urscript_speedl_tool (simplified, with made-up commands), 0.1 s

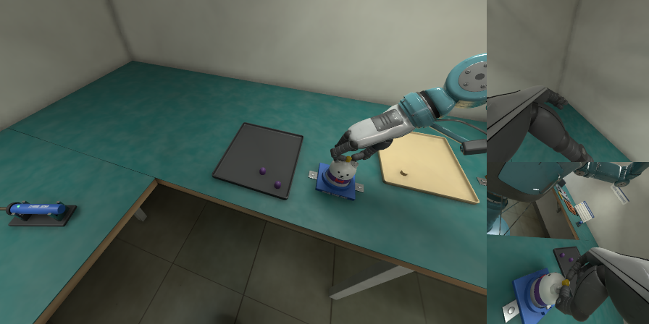R 231 328 299, -9 98 19, -99 -7 -10, 6, tips 18 31 107, 19 60 108, 6 44 65. L -112 -24 329, 52 56 64, 76 4 -65, 96, tips 15 12 123, 21 -106 124, 4 -106 125. Base. Camera 407, 0 75 66, 100 0 0

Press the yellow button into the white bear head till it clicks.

right: speedl(in_tool([-0.008, 0.003, -0.021, -0.11, 0.34, 0.05]), a=5)
right: rq_move(228)
right: set_thumb([0.000, -0.001, -0.012])
right: set_index([0.000, 0.000, 0.000])
right: set_middle([0.000, 0.000, 0.030])
left: speedl(in_tool([0.000, 0.000, 0.000, 0.00, 0.00, 0.00]), a=5)
left: rq_move(0)
left: set_thumb([0.000, 0.000, 0.000])
left: set_index([0.000, 0.000, 0.000])
left: set_middle([0.000, 0.000, 0.000])
set_base([0.000, 0.000, 0.00])
